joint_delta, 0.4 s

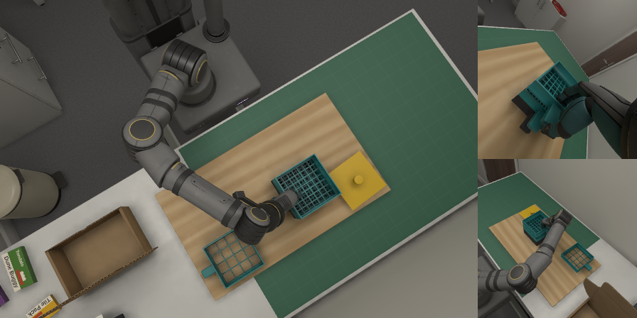R joints -123 -67 -90 83 -35 74 -68, 510 37 123, 7 0 -100, 0 100 0, 36, tips 12 12 104, 18 60 105, 3 61 105. Torso joints 478. Base. Camera 464 -72 1045, -12 7 -99, 52 86 0

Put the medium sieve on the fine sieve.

R514490502513506497496485t502518497i500488497m500493498 B500500500
